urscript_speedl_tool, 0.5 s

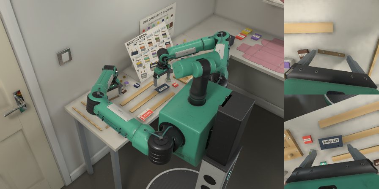R 131 1185 1419, 0 100 -1, -76 0 -65, 106. L -199 1230 1319, 0 100 0, -81 0 -58, 108. Base. Camera 2055, 0 68 74, 100 0 0

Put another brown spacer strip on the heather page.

speedl(in_tool([0.000, 0.000, 0.000, 0.00, 0.00, 0.00]), a=5) # right
rq_move(8) # right
speedl(in_tool([0.000, -0.001, 0.024, 0.00, 0.00, 0.01]), a=5) # left
rq_move(6) # left
set_base([0.000, 0.000, 0.000])
